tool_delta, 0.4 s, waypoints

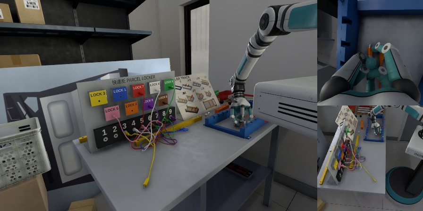R 432 369 841, -10 85 -52, 16 53 83, 25, tips 0 17 121, 19 -6 147, -15 -21 74, 12 -15 97, -20 -6 146. Base. Camera 386, -2 27 96, 100 7 0

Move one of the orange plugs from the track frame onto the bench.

R500502505500500500507t500511482i500500500m502503515r500498496l500500500
